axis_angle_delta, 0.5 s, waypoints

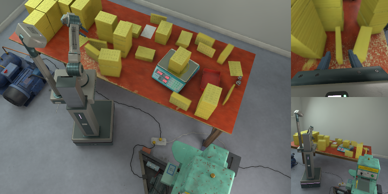R 602 3 200, -18 -75 -64, -97 24 -1, 50. Base. Camera -993 -492 1940, 46 -4 -89, -2 -100 3

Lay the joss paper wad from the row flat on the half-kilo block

position: 0.2 -0.2 -2.0; rotation: 0.59 -0.78 0.19 0.2; gripper: 5.6
base: 0.0 0.0 0.0
